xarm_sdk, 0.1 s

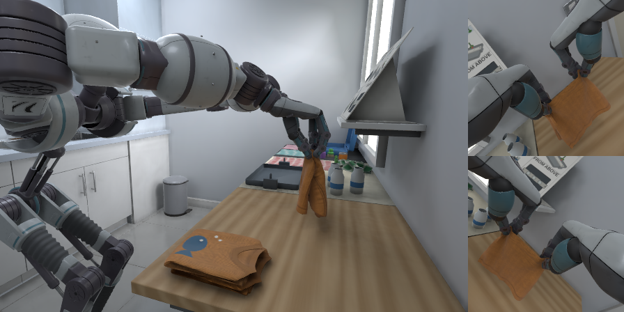R 917 -150 237, 32 2 -95, 93 17 32, 0, tips 17 48 153, 30 64 155, 4 64 154. L 933 -26 236, 31 -11 -95, -85 41 -32, 0, tips 19 -44 154, 29 -62 155, 6 -62 155. Base. Camera 816 -887 358, -15 97 -19, 99 15 1
right.set_servo_cartesian([917.1, -150.0, 237.0, 161.3, 1.9, 99.9])
right.set_gripper_position(0)
right.move_thumb(16.9, 48.0, 153.4)
right.move_index(30.0, 64.3, 155.4)
right.move_middle(4.4, 64.5, 154.1)
left.set_servo_cartesian([933.0, -26.0, 236.2, -161.1, 2.0, -114.8])
left.set_gripper_position(0)
left.move_thumb(19.5, -43.7, 154.0)
left.move_index(28.6, -62.4, 154.8)
left.move_middle(6.3, -61.9, 155.1)
base.move(0.0, 0.0, 0.0)

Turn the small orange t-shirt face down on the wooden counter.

right.set_servo_cartesian([924.2, -135.9, 231.9, 161.2, 2.0, 99.9])
right.move_thumb(25.2, 84.3, 137.5)
right.move_index(28.4, 37.7, 143.5)
right.move_middle(6.2, 54.1, 149.0)
left.set_servo_cartesian([940.0, -10.7, 231.3, -161.0, 2.0, -114.8])
left.move_thumb(25.1, -81.5, 138.1)
left.move_index(27.9, -37.4, 143.7)
left.move_middle(7.1, -48.8, 148.1)
base.move(0.0, -0.1, 0.0)
